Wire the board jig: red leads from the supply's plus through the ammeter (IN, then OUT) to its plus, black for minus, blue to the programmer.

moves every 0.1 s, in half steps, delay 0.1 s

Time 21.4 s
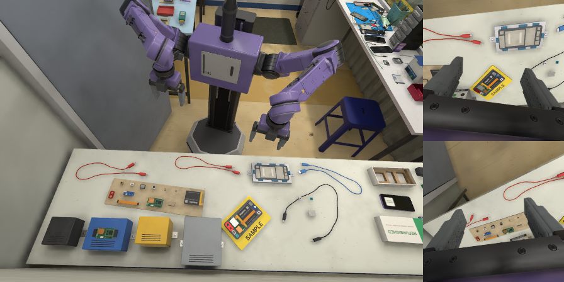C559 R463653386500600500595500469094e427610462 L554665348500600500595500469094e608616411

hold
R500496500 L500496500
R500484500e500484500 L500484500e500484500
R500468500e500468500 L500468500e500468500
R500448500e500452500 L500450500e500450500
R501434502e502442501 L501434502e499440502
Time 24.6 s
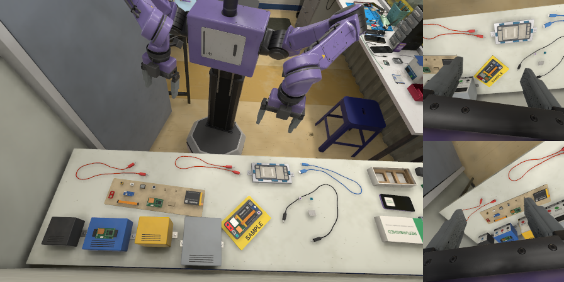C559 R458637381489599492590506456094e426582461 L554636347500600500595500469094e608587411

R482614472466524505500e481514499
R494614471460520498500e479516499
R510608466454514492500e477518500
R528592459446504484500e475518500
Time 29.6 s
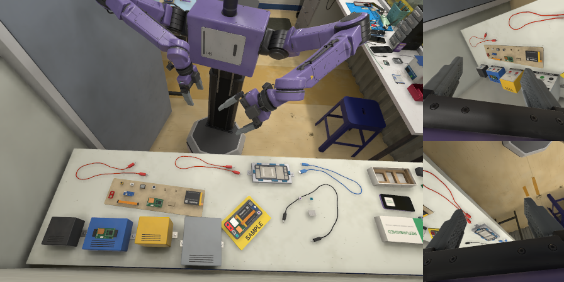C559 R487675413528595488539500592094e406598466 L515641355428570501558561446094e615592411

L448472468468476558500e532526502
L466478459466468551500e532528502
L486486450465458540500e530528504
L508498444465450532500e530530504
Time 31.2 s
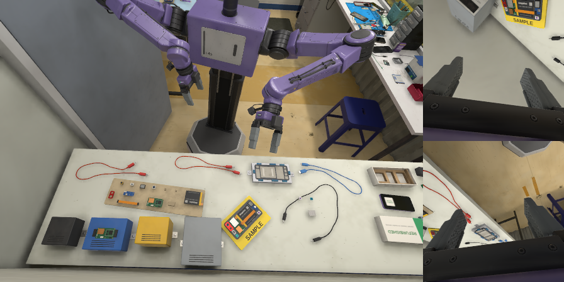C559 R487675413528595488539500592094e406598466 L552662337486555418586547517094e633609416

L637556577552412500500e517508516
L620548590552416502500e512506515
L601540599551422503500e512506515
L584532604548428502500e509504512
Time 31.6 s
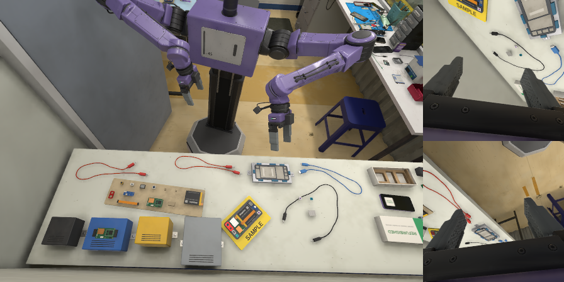C559 R487675413528595488539500592094e406598466 L573670349519576438567536565094e636611419

L567522604544434501500e509504510
L552516602542442501500e506504509
L540510593537450500500e506502509
L531506583534458501500e504504507
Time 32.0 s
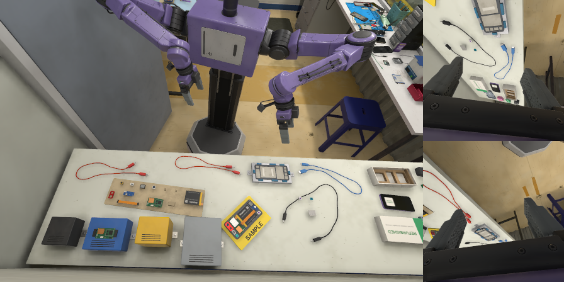C559 R487675413528595488539500592094e406598466 L583674365535588467540518590094e638612421

L521502571529464500500e503504503
L516500558523472500500
L510498543516478500500
L505498528510486499500
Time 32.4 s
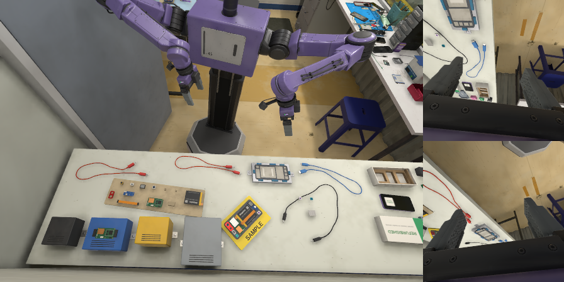C559 R487675413528595488539500592094e406598466 L587675376539591487523504597094e639613422

hold
L502498506504496499500
hold
hold
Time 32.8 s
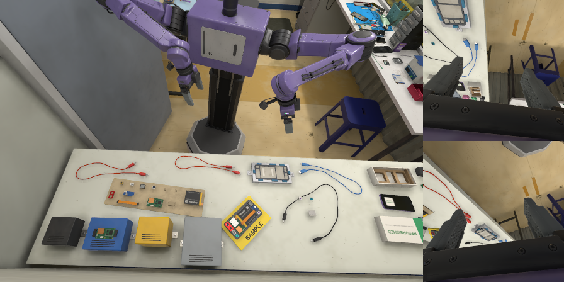C559 R487675413528595488539500592094e406598466 L587675379539592492518500598094e639613422

L500500500
hold
hold
B507500500
B520500500
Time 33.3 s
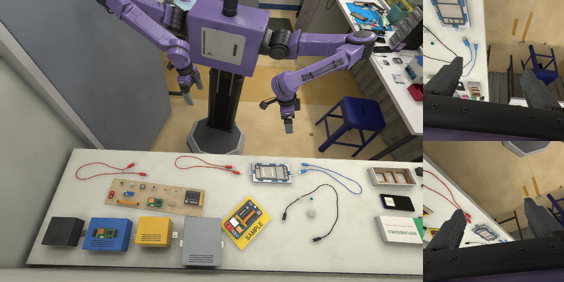C559 R487675413528595488539500592094e406598466 L587675379540592493518500598094e639613422

B535500500
B548500500
B557500500
B562500499
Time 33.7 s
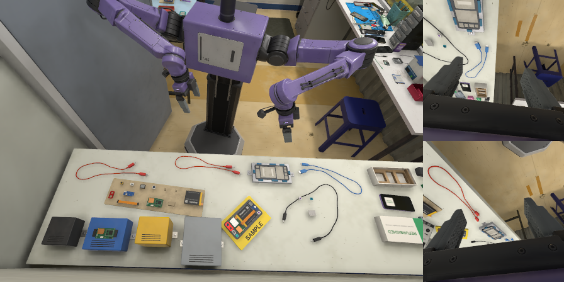C559 R482675399528595488539500592094e403598455 L583674365539592492518500598094e635613411

B562500499
B558500499
B549500500
B536500500
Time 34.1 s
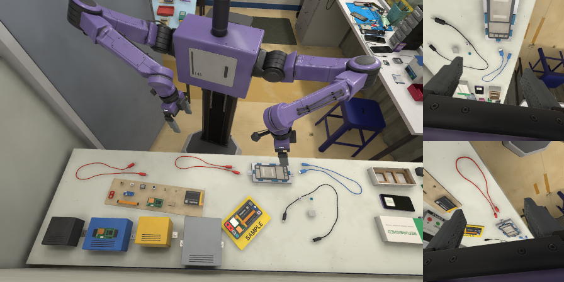C559 R474675374528595488539500592094e395598431 L574675340540592493518500598094e627613387

B521500500
B507500504
B500500517
B499500534
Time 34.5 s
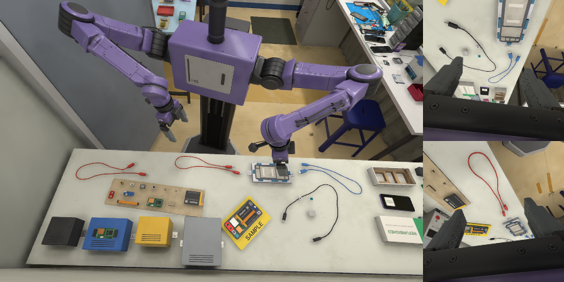C559 R472675367528595489539499592094e391598421 L573675333540592493518499598094e624613377

L503500503 B500500544
R502502493 L503504495 B500500540
B500500523
hold
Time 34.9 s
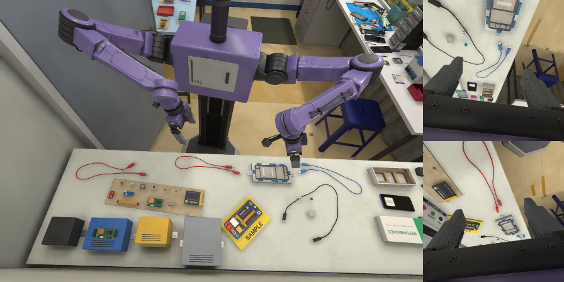C559 R482675363529595492528500596094e395598409 L585675341540592497507500600094e631613389

R495498505 L495496503
L494496502500500500500
hold
hold
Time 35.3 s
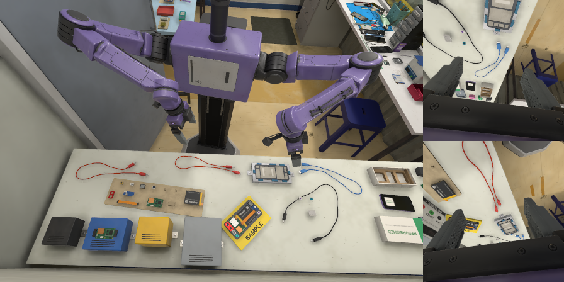C559 R481675364530595492528500596094e395598407 L585674342540592497507500600094e631613391

hold
hold
hold
R512508497500500500460 L497512497500500500460e502512493
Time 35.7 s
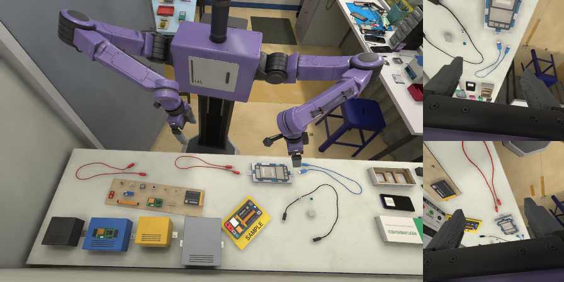C559 R482675364529595492528500596094e395598408 L585675341540592497507500600094e631613391

R528516488500500500460 L497530490500500500460e500518485
R558532478500500500460 L499560480500500500460e495524472
R585546469 L498586469500500500476
R606560461500500500460 L494608464
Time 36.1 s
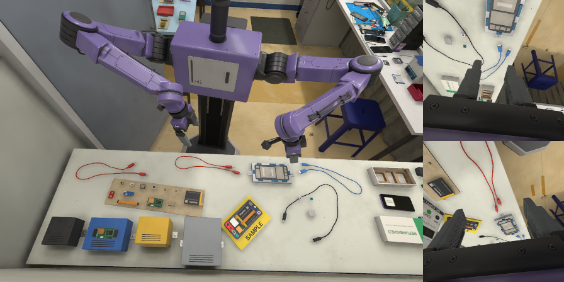C559 R486678362529595492528500596076e399597404 L585680340540592498507500600030e631615389

R617568458500500500470 L494622462
R623572456e625518402 L494626471
R627572455e627532410 L496622478
R629572455e628542420 L497600488
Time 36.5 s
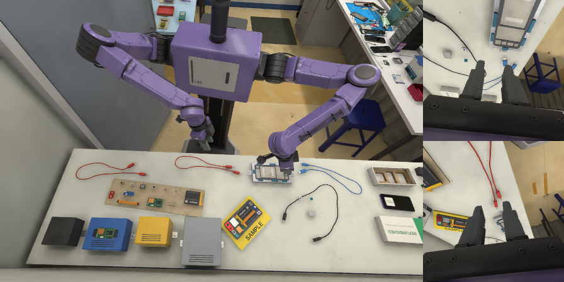C559 R504688355528596492528499596031e416597389 L584698334541591498506499600030e627617380

R629572457e628550430 L498574494
R625574458e625558441 L498544499
R618576460e617566452
R596586466e602568464
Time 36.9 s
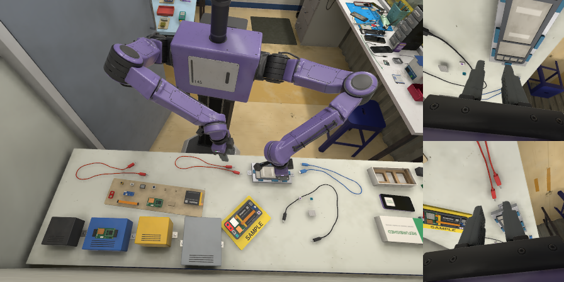C559 R524699349529596492528499596031e436604377 L584709333540592498507500600030e624620375

R572592474e581572472
R543584484e555560481
R521568492e534542489
R505544497e517526493
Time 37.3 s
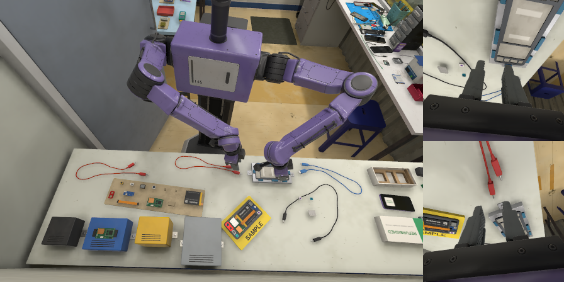C559 R535713345529595492528499596031e450615372 L584710333540592497507500600030e624620374

Re508510498
R500508500
hold
hold
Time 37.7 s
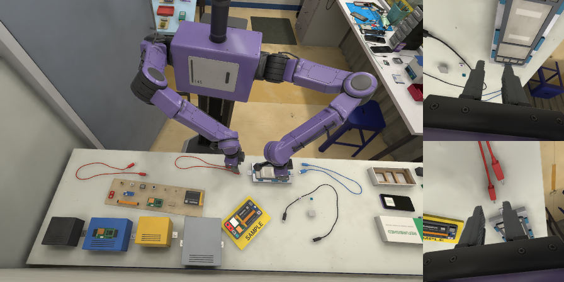C559 R535717345529595492528500596031e453618371 L584710333540592497507500600030e624620375

hold
R499508498
R499518498
R501536496
R501550496e511536493
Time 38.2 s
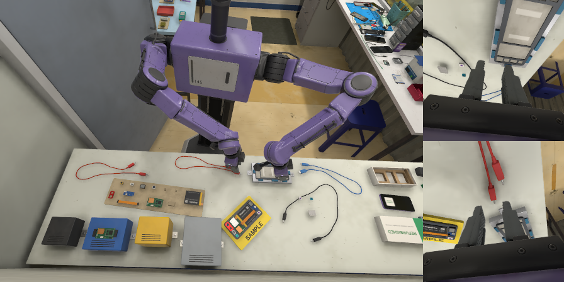C559 R535718345529595492528500596031e453619371 L584710333540592497507500600030e624620375

R500560494e511542493
R500560494e513540494
R499550496498500499500e514530496
R499538498e510524497
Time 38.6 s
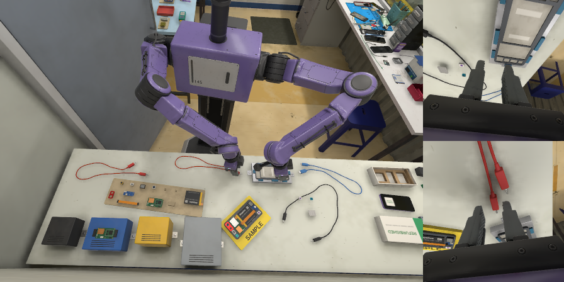C559 R536726344529595492528499596031e455624370 L584710333540592497507500600030e624620375

R500524500
R500514500
hold
R500504500
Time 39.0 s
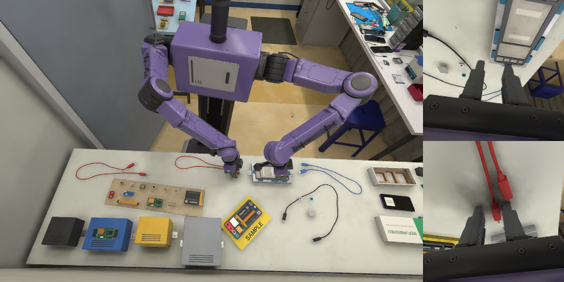C559 R535731344530595491528500596031e456627370 L584710333540592497507500600030e624620375

hold
hold
R500504500500500500469
hold
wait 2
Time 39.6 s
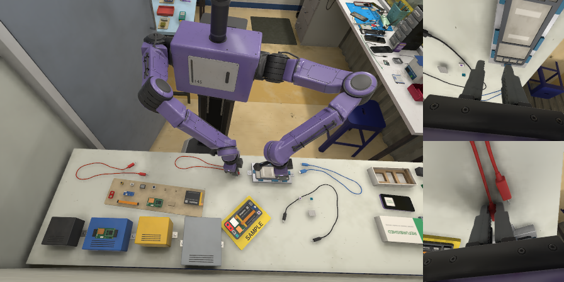C559 R536731344530595491528500596011e456627370 L584710334540592497507500600030e624620375

R499498496
R499488496
R495468497
R489444499
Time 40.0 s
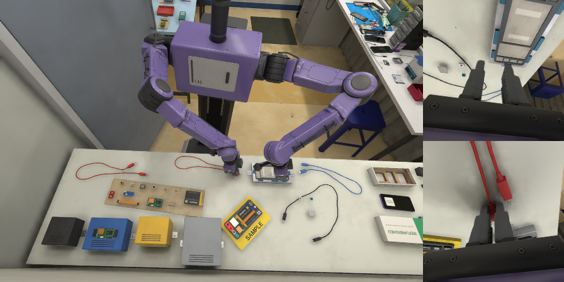C559 R535731344530595491528500596011e456627370 L584710333540592497507500600030e624620375

R468432496 L495500503
R440434493 L483500507
R408442490e408454510 L462504512
R380452485e386466514 L431508521
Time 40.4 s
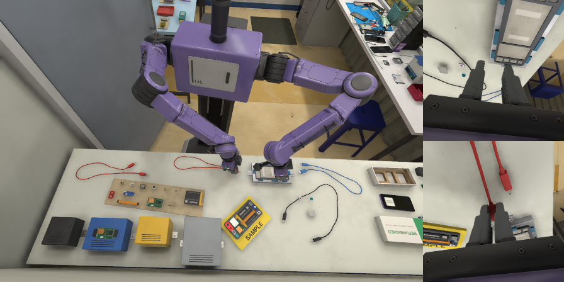C559 R532722343530595491528501596011e451620371 L583710334540592497507500600030e624620374

R360460482e373472522 L403510530500498500500
R352464480e370478531 L380514541
R348466481e370486539 L367514546
R350466482e372490549 L362516548
